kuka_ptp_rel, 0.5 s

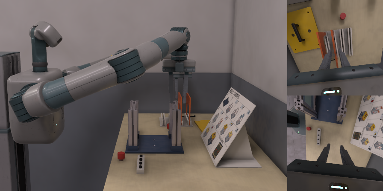R joints 113 21 -89 78 -70 103 -31, 644 -97 278, 0 0 -100, 100 1 0, 42. L joints 110 46 -111 49 104 -94 -90, 715 555 160, 0 0 -100, -100 1 0, 30. Torso joints 553. Base. Camera 519 -1511 580, -1 98 -20, 100 1 0

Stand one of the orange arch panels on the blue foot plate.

L: PTP_REL {A1 -0.57, A2 0.27, A3 0.29, A4 0.43, A5 -0.24, A6 0.42, A7 0.46}
